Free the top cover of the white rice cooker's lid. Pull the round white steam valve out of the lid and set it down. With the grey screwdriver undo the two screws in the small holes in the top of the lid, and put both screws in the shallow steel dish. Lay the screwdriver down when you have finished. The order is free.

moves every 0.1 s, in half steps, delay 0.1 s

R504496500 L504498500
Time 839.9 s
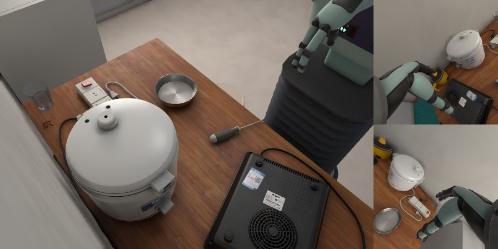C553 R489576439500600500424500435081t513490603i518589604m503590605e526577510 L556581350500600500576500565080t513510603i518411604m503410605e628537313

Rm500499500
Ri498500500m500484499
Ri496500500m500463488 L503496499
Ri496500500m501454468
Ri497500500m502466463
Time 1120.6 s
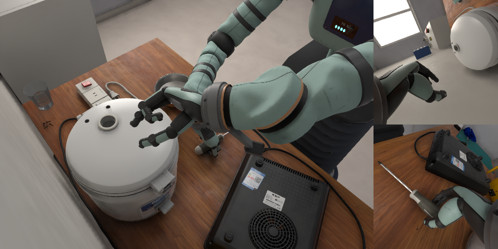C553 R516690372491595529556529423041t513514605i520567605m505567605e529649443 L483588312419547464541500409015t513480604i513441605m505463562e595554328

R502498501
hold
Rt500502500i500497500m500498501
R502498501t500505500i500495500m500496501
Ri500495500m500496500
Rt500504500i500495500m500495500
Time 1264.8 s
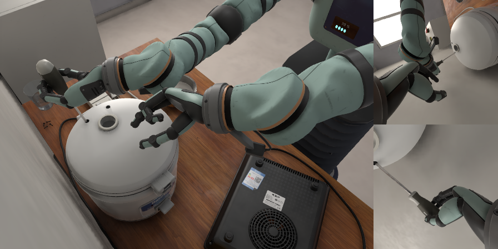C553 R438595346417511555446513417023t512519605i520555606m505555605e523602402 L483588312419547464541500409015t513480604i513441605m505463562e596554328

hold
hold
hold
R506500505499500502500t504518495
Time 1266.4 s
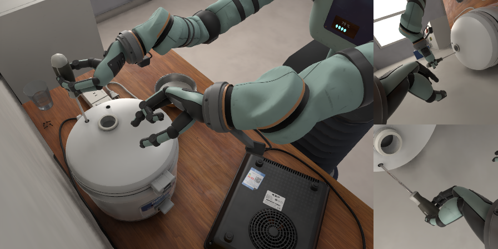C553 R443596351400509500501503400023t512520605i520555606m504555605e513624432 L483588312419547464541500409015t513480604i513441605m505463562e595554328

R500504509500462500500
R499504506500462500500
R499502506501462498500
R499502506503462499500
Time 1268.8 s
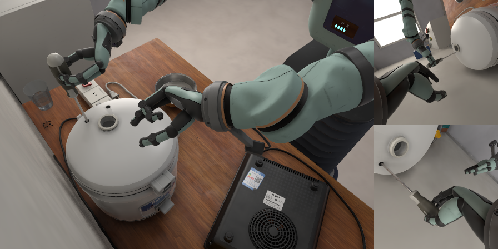C553 R442595351411514457544505410023t514520605i520556606m505555605e502600454 L483588312419547464541500409015t513480604i513441605m505463562e595554328

R491496482505586503500
R492496480505594503500
R496496480507590503500
R501496480507578503500
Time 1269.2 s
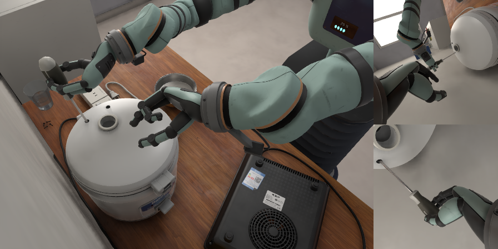C553 R438595348402515516486509401023t514520605i520555606m505555605e509610427 L483588312419547464541500409015t513480604i513441605m505463562e595554328

R502496486507558503500
R505494494505528503500
R506496501502508501500
R505504504
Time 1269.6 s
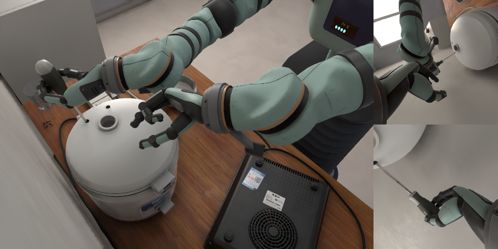C553 R438595346417511555446513417023t513520605i520555606m505556605e520599405 L483588312419547464541500409015t513480604i513441605m505463562e596554328

R502506505
hold
hold
hold
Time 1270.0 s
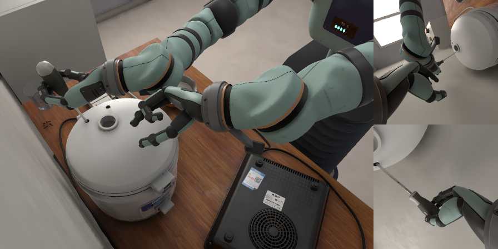C553 R438596346418511555446513417023t512520605i520555606m505556605e521599404 L483588312419547464541500409015t513480604i513441605m505463562e596554328

hold
Ri498489496m501493498e514508485
R503498504e521512479
Re520508481
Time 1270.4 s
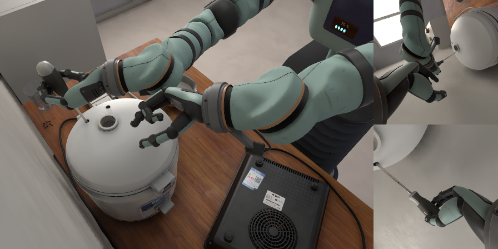C553 R438596346418511556446513417023t513520605i520555606m505556605e522600404 L483588312419547464541500409015t513480604i513441605m505463562e596554328

R506498501e519506483
Re517504484
hold
hold
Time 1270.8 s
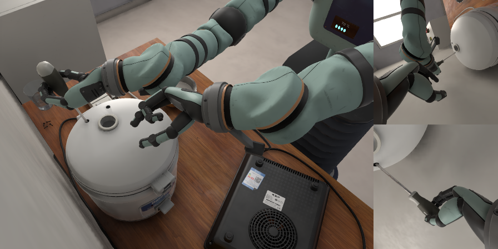C553 R438596346418511555446513417023t513520605i520555605m506556605e525603400 L483588312419547464541500409015t513480604i513441605m505463562e595554328

hold
R506500505499500502500
R507500508496500503500
R510498511495490502500
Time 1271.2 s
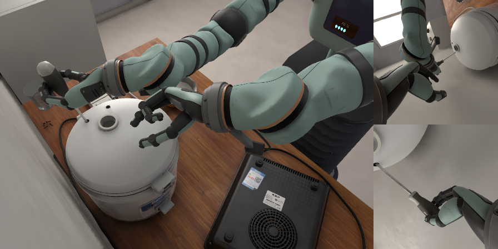C553 R438596346418511556446513417023t513520605i520555605m506555605e526604400 L483588312419547464541500409015t513480604i513441605m505463562e596554328

R511500514495476502500
R510500516495466502500
R510500516495464502500
R508502515495464502500t505518496
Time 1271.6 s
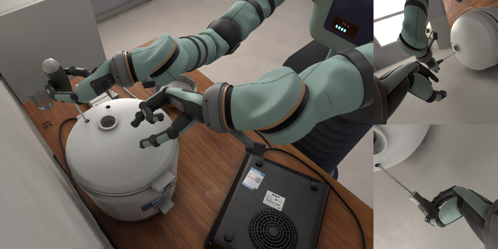C553 R440596348410511541460509409023t512520605i520555605m506555605e524616408 L483588312419547464541500409015t513480604i513441605m505463562e595554328

R508502515496464503500
R508502515496464503500
R508502515496464503500
R506502514496462503500
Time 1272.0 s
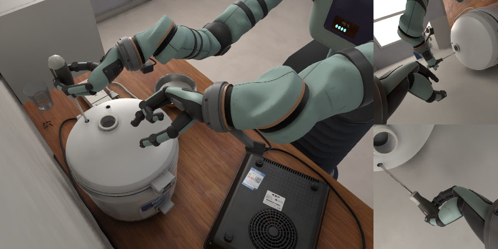C553 R442596350402510515485505401023t513519605i520555605m506555605e520625419 L483588312419547464541500409015t513480604i513441605m505463562e595554328

R506502514496462503500
R505502513497462501500
R502502510500462500500
R498502508501462498500
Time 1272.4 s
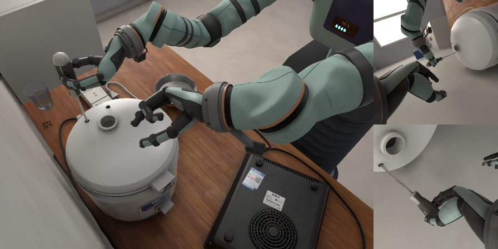C553 R443596352401508487513502401023t513519605i520555605m506555605e515627433 L483588312419547464541500409015t513480604i513441605m505463562e595554328

R499502506501462498500
R499502506500462500500
R499502506500462500500
R498502508503462499500
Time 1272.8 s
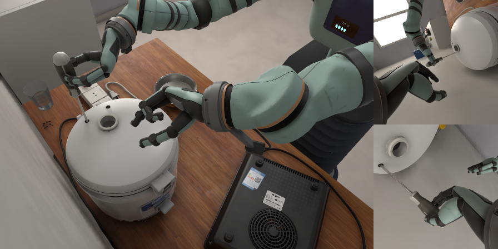C553 R443596352408508461540502408023t513519605i520555605m506555605e508621446 L483588312419547464541500409015t513480604i513441605m505463562e595554328

R497502507503462499500t506518495i499490497m499494497
R497500505501462498500
R498500504500462500500
R498500504500462500500
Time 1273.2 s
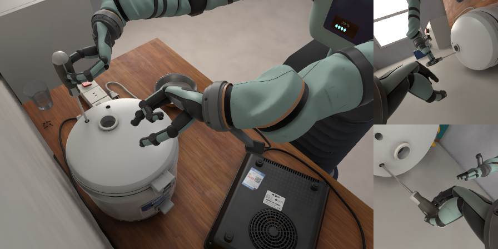C553 R443596353423509437563502422023t513520605i520555605m506555605e505614450 L483588312419547464541500409015t513480604i513441605m505463562e595554328

R500500504500462500500
R501500503500472500500
R503500499500486500500
R504500500
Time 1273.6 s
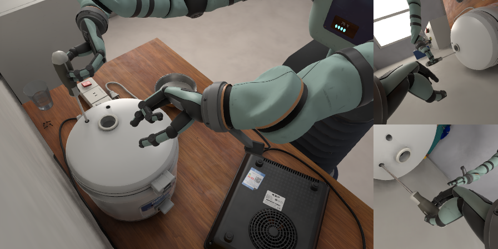C553 R442596353441508420581502441023t513520605i520556605m506555605e505610443 L483588312419547464541500409015t513480604i513441605m505463562e595554328

hold
hold
hold
R503498499
R505496498
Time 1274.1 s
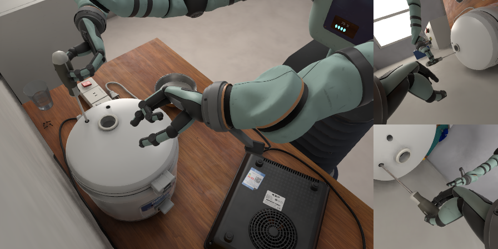C553 R442596353442508419582502442023t513520605i520556605m506555605e505610442 L483588312419547464541500409015t513480604i513441605m505463562e595554328

R505494498
R504492500
hold
R506492501t503518495m499494498
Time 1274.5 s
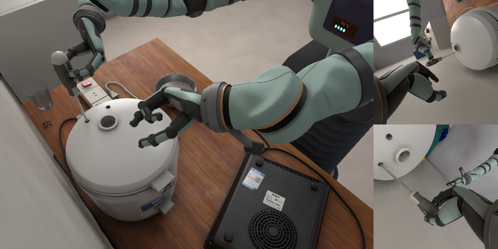C553 R442595353442509419582502442023t514520605i520555605m506555605e505609442 L483588312419547464541500409015t513480604i513441605m505463562e595554328

hold
hold
R504494500
hold
hold
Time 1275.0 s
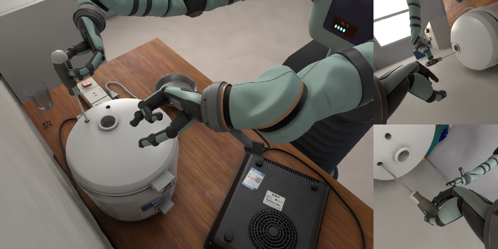C553 R443595353443509419582502442023t514520605i520555605m505555605e505609442 L483588312419547464541500409015t513480604i513441605m505463562e596554328

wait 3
R505496498
hold
Rt502518495m500494498
hold
hold
R504494502
R503492504
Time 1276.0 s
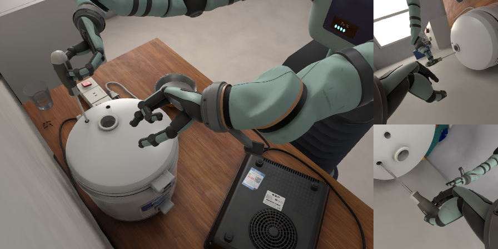C553 R443595352443508419582502442023t514520605i520555605m505555605e505609442 L483588312419547464541500409015t513480604i513441605m505463562e596554328

R504490502
R504490502
R504492502
R504492500t501518495
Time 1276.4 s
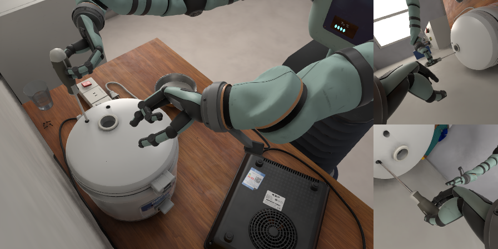C553 R442594353443508419582502443023t514520605i520556605m505555605e504608442 L483588312419547464541500409015t513480604i513441605m505463562e596554328

hold
hold
hold
R507496499505500504500
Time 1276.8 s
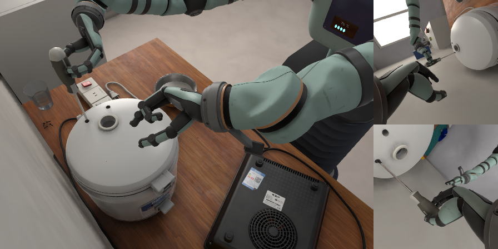C553 R442593353443509419582502442023t514520605i520556605m505555605e504608442 L483588312419547464541500409015t513480604i513441605m505463562e596554328

R509496495507500508500
hold
hold
hold
